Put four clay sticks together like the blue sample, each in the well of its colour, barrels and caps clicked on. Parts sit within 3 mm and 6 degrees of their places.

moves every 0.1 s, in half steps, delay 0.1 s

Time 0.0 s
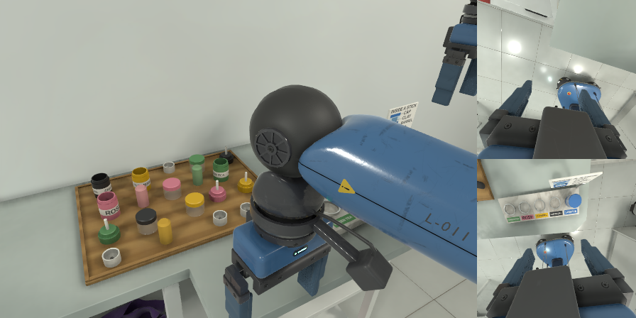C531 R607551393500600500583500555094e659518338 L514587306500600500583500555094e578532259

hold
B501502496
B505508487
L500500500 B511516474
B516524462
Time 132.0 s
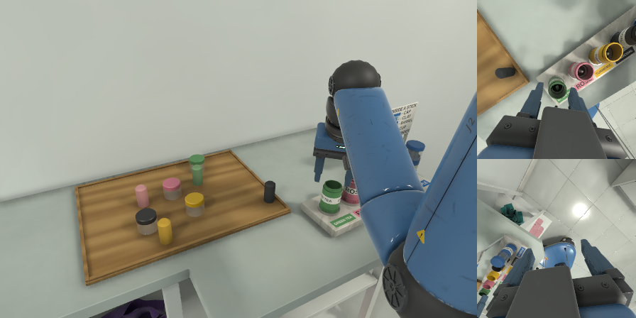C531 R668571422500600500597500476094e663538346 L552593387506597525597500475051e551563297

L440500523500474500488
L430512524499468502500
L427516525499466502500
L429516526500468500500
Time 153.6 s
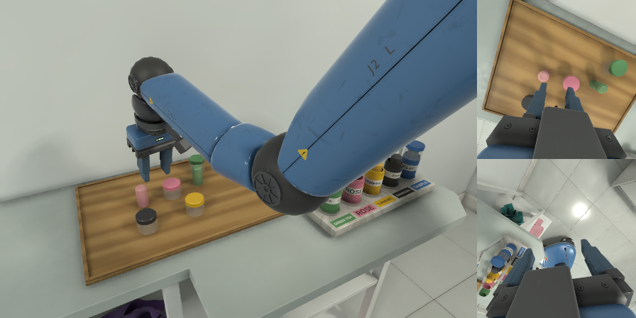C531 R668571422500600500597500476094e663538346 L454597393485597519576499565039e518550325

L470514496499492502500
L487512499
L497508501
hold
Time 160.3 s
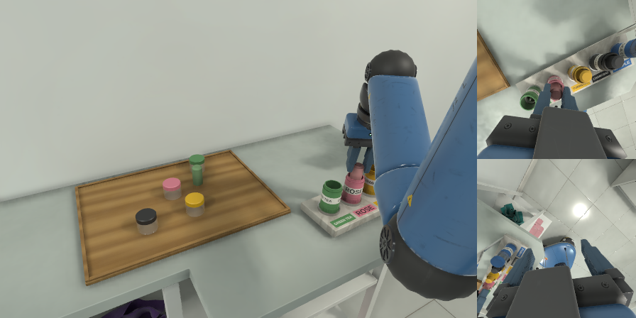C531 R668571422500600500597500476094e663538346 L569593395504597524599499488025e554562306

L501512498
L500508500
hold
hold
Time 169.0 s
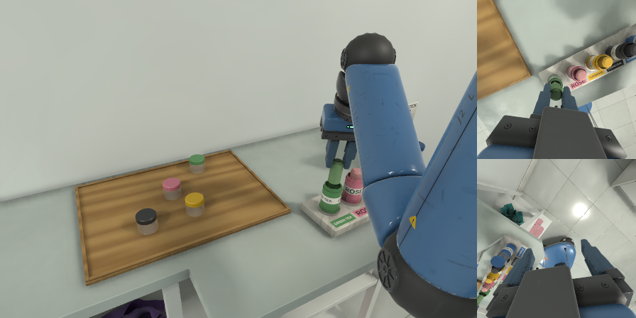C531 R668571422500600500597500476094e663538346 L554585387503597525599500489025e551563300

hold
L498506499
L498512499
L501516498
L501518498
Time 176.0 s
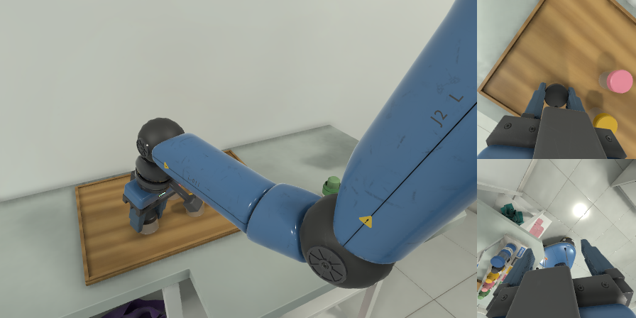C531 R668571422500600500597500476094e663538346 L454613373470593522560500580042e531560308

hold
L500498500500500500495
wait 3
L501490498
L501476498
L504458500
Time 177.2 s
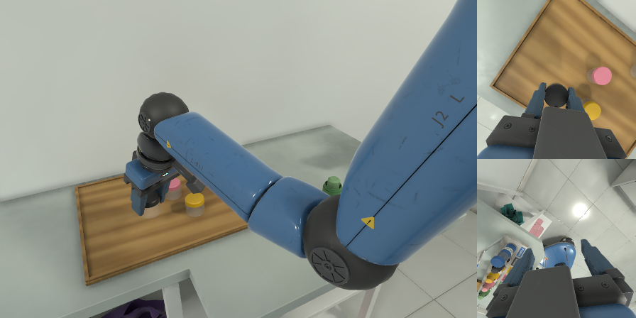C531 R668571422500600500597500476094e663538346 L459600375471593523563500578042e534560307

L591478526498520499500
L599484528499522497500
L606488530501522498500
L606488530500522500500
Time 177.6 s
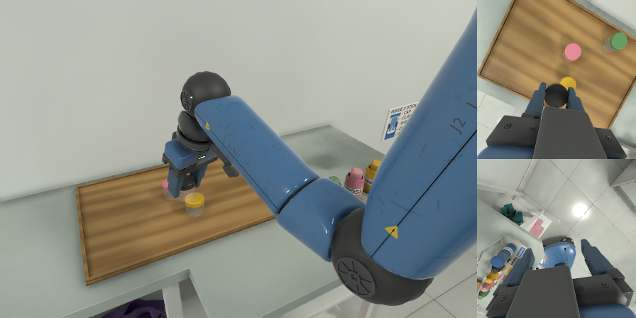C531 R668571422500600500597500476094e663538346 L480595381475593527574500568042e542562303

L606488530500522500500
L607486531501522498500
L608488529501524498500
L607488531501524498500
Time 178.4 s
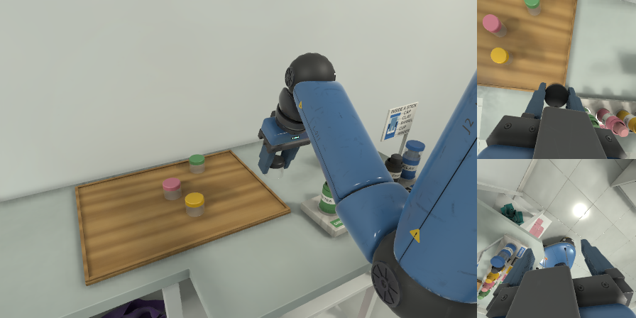C531 R668571422500600500597500476094e663538346 L527589393485593534592501539042e549563300

L610488530501522498500
L607486531501522498500
L607486531500524500500
L607486531500524500500
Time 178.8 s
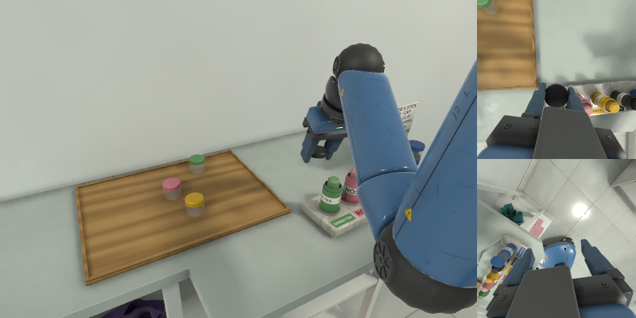C531 R668571422500600500597500476094e663538346 L548587399490593536597500525042e551562304

L608486529501522498500
L608486529501522498500
L607486531501522498500
L604486529499522497500
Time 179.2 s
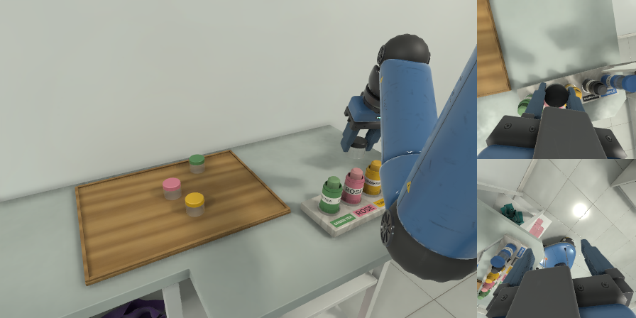C531 R668571422500600500597500476094e663538346 L572584405496593537600501508042e556561312

L599488526498522499500
L583496521500518500500
L564506517501514498500
L536516510501508498500
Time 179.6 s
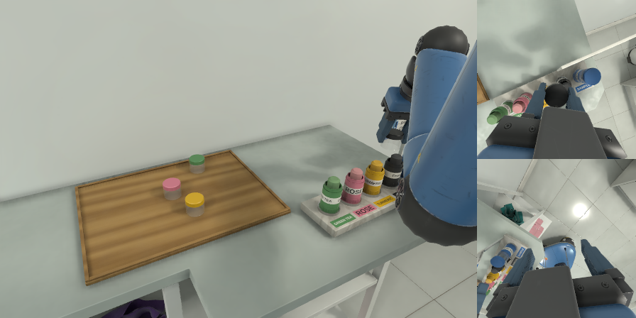C531 R668571422500600500597500476094e663538346 L593582411502593537600501493042e564557321

L514522504
L503520499
L500512500
hold
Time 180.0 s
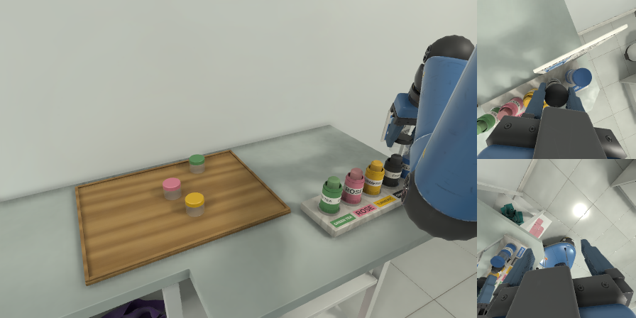C531 R668571422500600500597500476094e663538346 L598586412504593537599500489042e565557321

hold
hold
L498506499500502500490
L498512499
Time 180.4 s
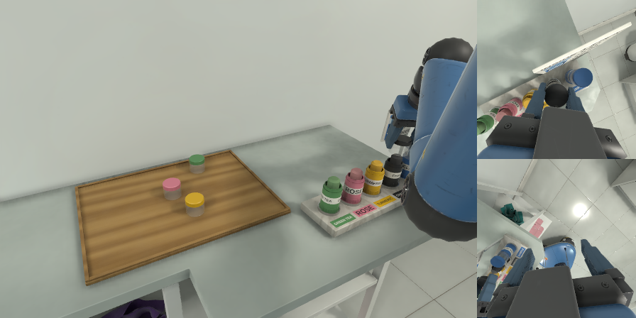C531 R668571422500600500597500476094e663538346 L598587412504593537599500489042e565557321

L498518499
L500522500
L500524500
L500524500
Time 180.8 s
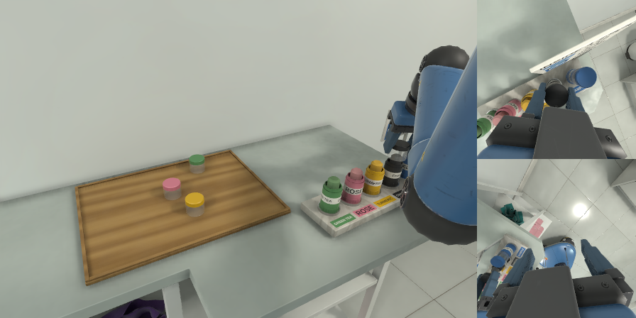C531 R668571422500600500597500476094e663538346 L598591412505593537599500488041e564557320

L500526500
L499526497
L499528497497500501500
L499536497495500501500
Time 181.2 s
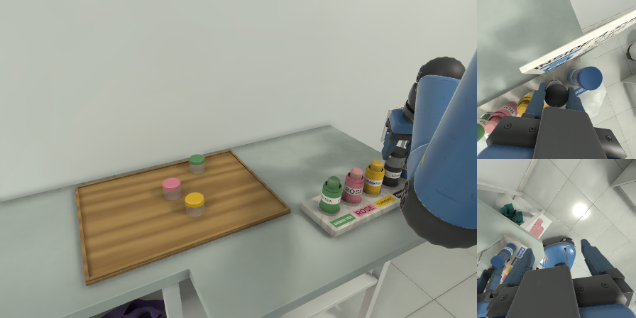C531 R668571421500600500597500476094e663538346 L598595413505593538599500488041e564557320

L499540497
L499540497493500500500
hold
hold
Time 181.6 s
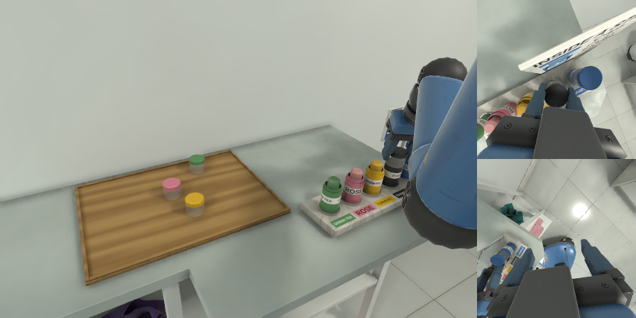C531 R668570421500600501597500476094e663538346 L598595413504593538599500489041e564557320

hold
hold
L498524499497500501500
L498508499498500499500
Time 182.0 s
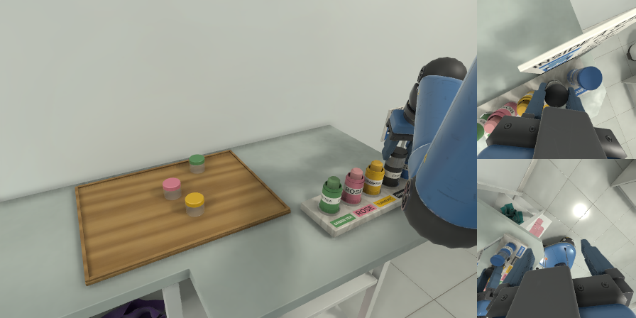C531 R668571421500600501597500476094e663538346 L598595413504593538599500489041e564557320

L498500499498500499500
L500494500
L500492500
hold
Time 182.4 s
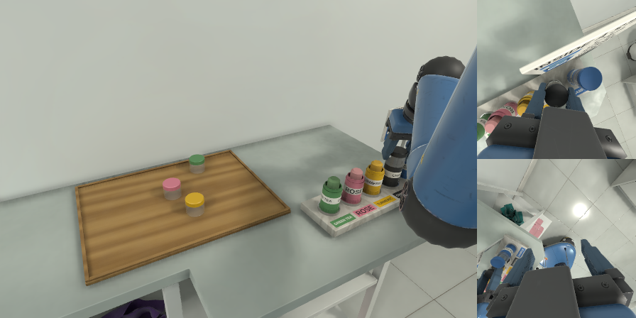C531 R668571422500600500597500476094e663538346 L598594413504593537599500489041e564558319

hold
hold
hold
L500504500
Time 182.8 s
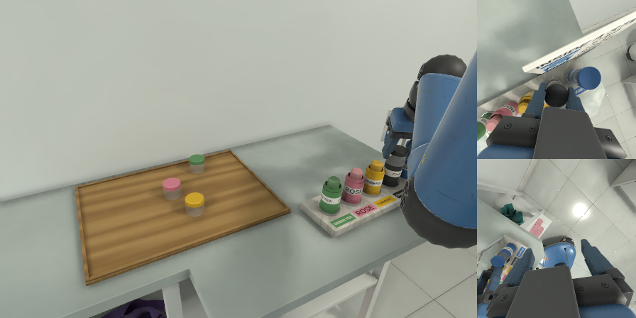C531 R668571422500600500597500476094e663538346 L598594413504593537599500489041e564558320

L498508499500500500512
hold
hold
hold
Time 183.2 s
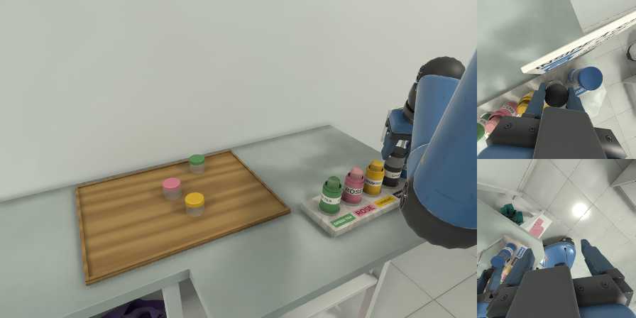C531 R668571422500600500597500476094e663538346 L598595413504593537599500489047e564558319

hold
hold
hold
L501500498
hold
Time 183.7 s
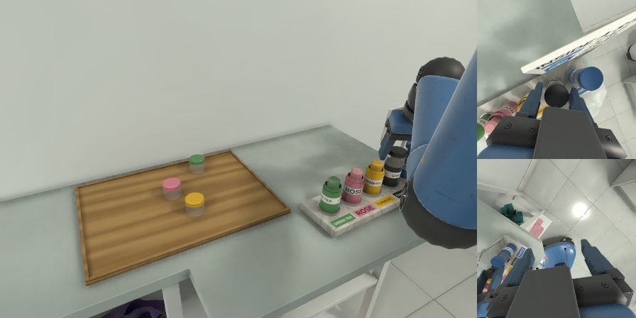C531 R668571422500600500597500476094e663538346 L598595413504593537599500489053e564558319

hold
hold
L500490500
L500476500
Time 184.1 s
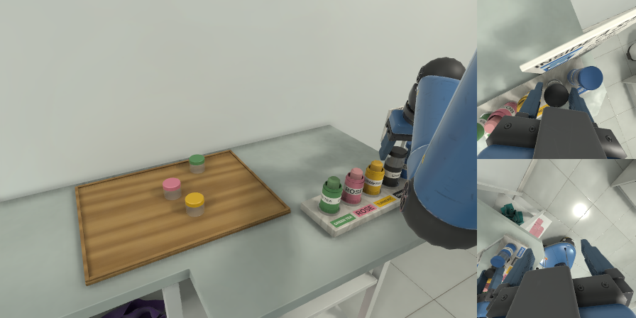C531 R668571422500600500597500476094e663538346 L598594412504593537599500489053e564558319

L496458500
L489448498500498500500
L474456494500496500500
L455472490499492502500
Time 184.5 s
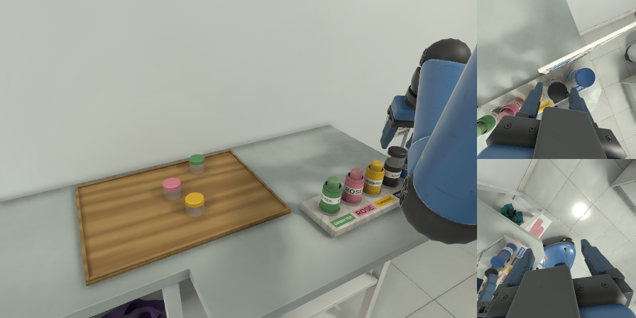C531 R668571422500600500597500476094e663538346 L595585412504593537600500490053e564557321

L432492485497488501500
L413506481497486501503
L401512479496484502500
L395512477495482501500
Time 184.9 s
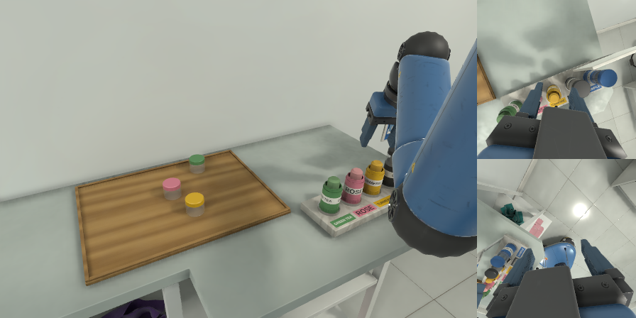C531 R668571422500600500597500476094e663538346 L577585408499593536600501500053e558559316

L392512478496482500500
L392514478497482501500
L393514476496482502500
L393512476497482501500
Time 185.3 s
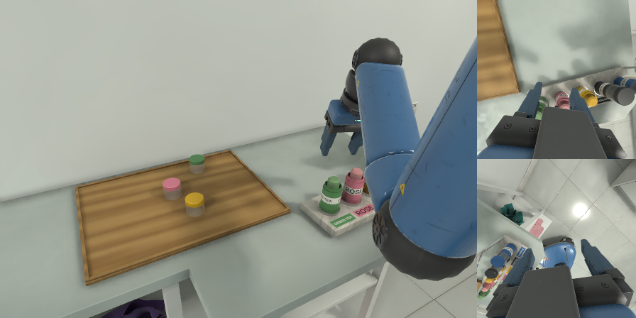C531 R668571422500600500597500476094e663538346 L554588404495594532599501514056e552561310

L391512475496480500500
L390512477496480500500
L392514478497482501500
L393514476497482501500
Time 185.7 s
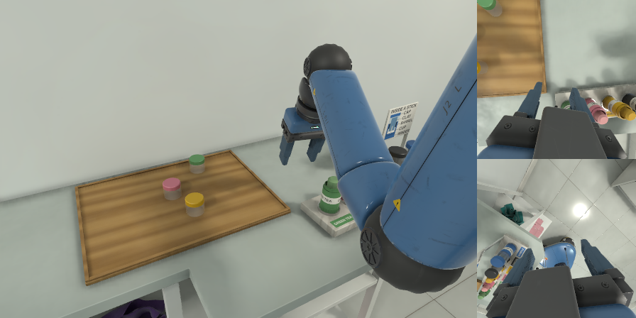C531 R668571422500600500597500476094e663538346 L532590399492595529596500526056e549562308

L393512476496482500500
L395512477496482500500
L393512476497482501500
L394512479498482499500
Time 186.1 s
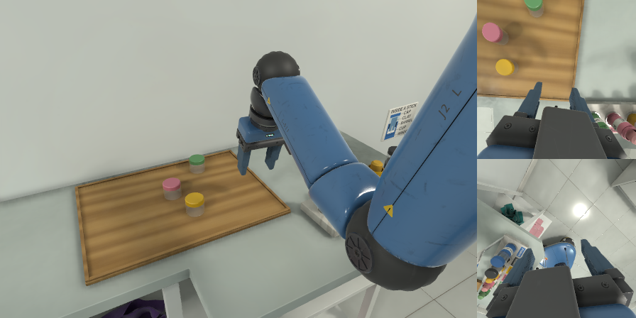C531 R668571422500600500597500476094e663538346 L506593394489596525591500541056e543561309

L397512479498482499500
L401512479498484499500
L416510481497486501500
L434512486497488501500
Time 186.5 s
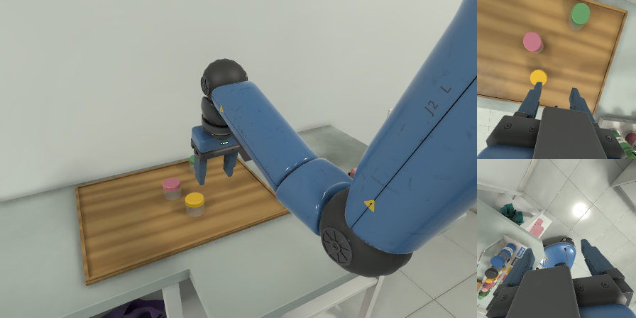C531 R668571422500600500597500476094e663538346 L487596390487597523586499550056e538560311

L455516490498492499500
L472516493500494500500
L486514496
L497510498
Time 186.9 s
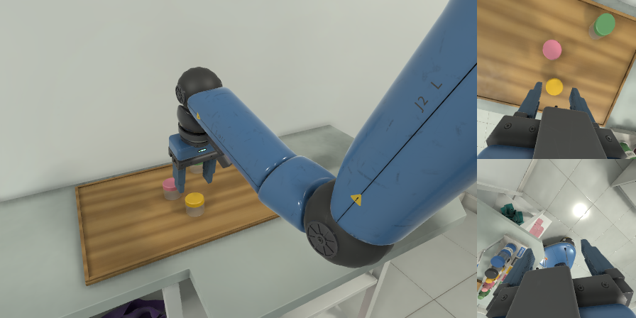C531 R668571422500600500597500476094e663538346 L478599388487597521583500555056e533559313

hold
hold
hold
L500510500
L501524498
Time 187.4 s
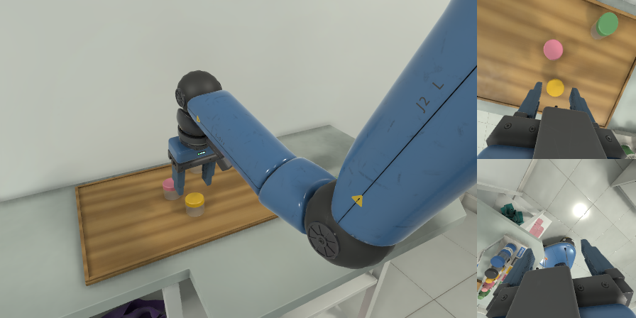C531 R668571422500600500597500476094e663538346 L477600388486597521583500555056e533559313

L501532498
L500536500
L500536500
L500536500
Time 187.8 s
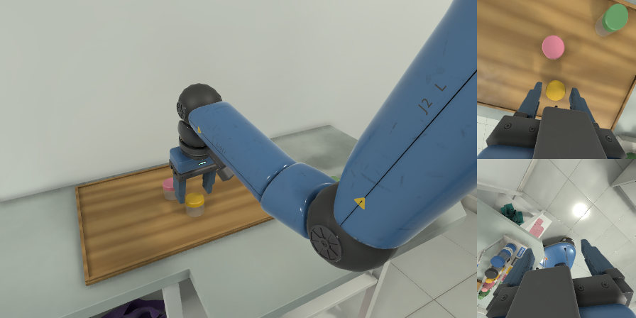C531 R668571422500600500597500476094e663538346 L478607388486597521583500555056e534559312

L500526500
L500516500
hold
hold
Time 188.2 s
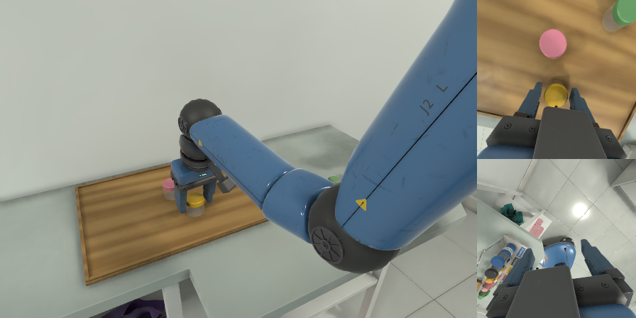C531 R668571422500600500597500476094e663538346 L478613388486597521583500555056e534559312

L500500500500500500481
hold
hold
hold
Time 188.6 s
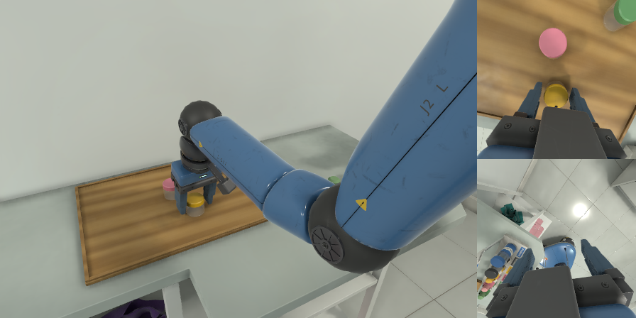C531 R668571422500600500597500476094e663538346 L478613388486597521583500555055e534559312

hold
L501498498
L501498498500500500495
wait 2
L500490500
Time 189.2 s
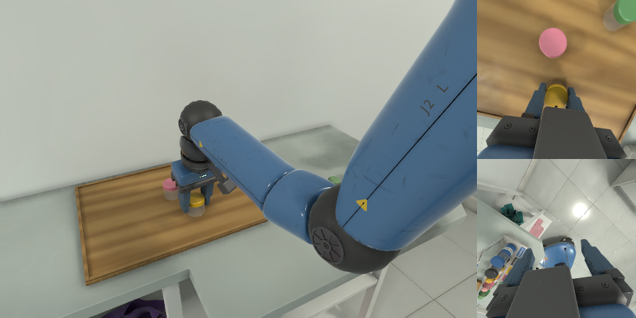C531 R668571422500600500597500476094e663538346 L478613388486597521583500555042e534559312

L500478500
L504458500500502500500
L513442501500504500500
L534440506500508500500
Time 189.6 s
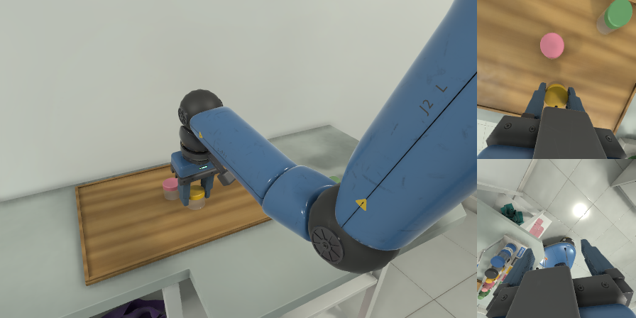C531 R668571422500600500597500476094e663538346 L478607388486597521584500554042e534559312

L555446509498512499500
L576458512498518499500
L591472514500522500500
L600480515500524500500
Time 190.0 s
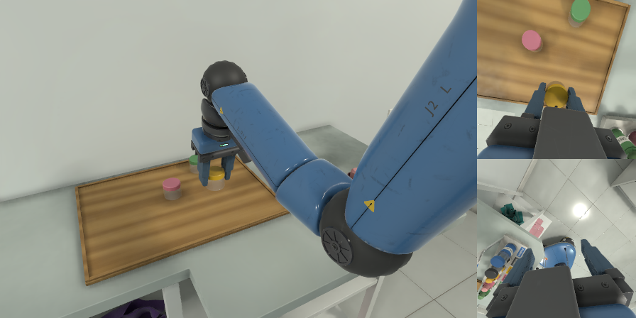C531 R668571422500600500597500476094e663538346 L492596390489597522589500545042e538560311

L604484517501524498500
L605484518501526498500
L606484516498526499500
L606482516500524500500
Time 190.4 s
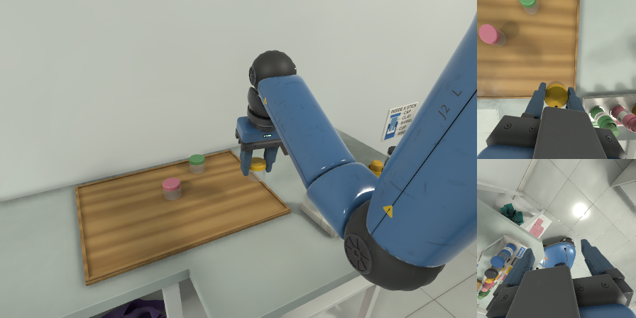C531 R668571422500600500597500476094e663538346 L515592393493597524596501527042e544561308

L605482518501524498500
L605482518499526497500
L606482516499526497500
L606482516501526498500
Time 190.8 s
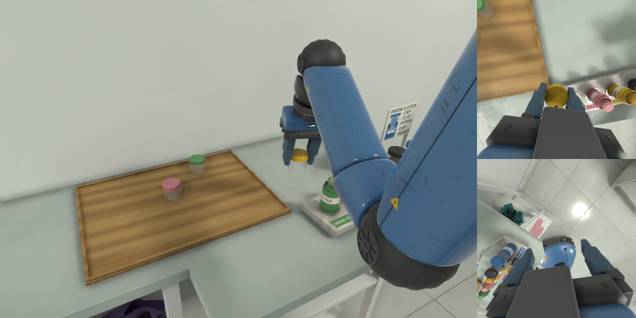C531 R668571422500600500597500476094e663538346 L538588397497597524600500509042e548561309

L604482517501526498500
L604482517500526500500
L606484516500524500500
L602484516501524498500
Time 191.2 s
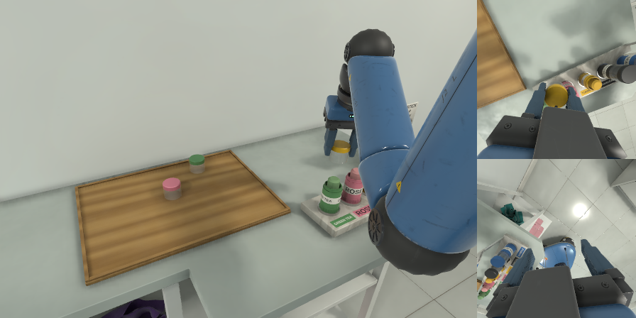C531 R668571422500600500597500476094e663538346 L561585400502597525599501489042e553561313

L594486514499522497500
L577492511498518499500
L558504508500514500500
L534516506501510498500
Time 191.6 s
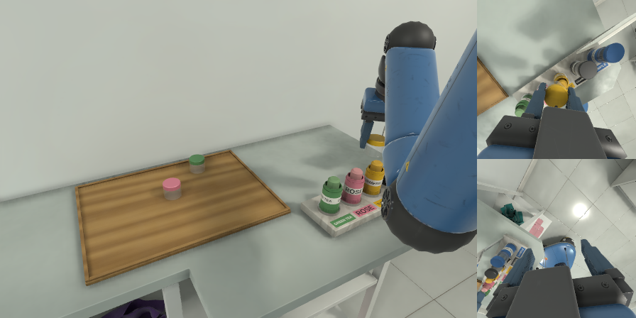C531 R668571422500600500597500476094e663538346 L580583403506597523597500474042e558559319

L515522502
L503518499
L498510499
L498504499
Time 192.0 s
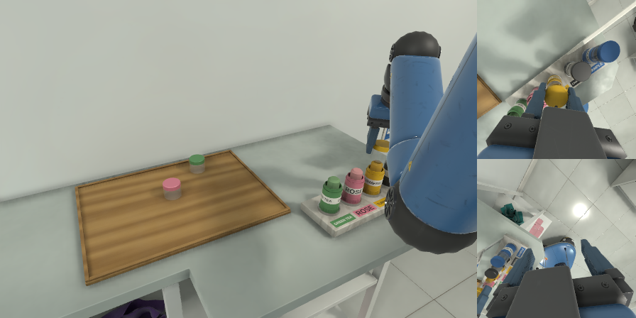C531 R668571422500600500597500476094e663538346 L584587404507597524596500471042e559559318

hold
hold
hold
L500504500502500501490
L498512499
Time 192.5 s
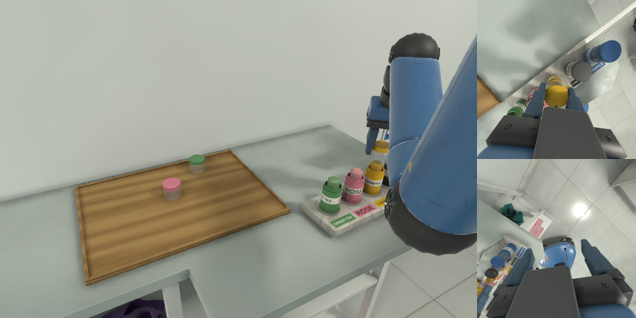C531 R668571422500600500597500476094e663538346 L584587404507597524596500472042e559559318

L499518497
L501522498
L500524500
L500524500
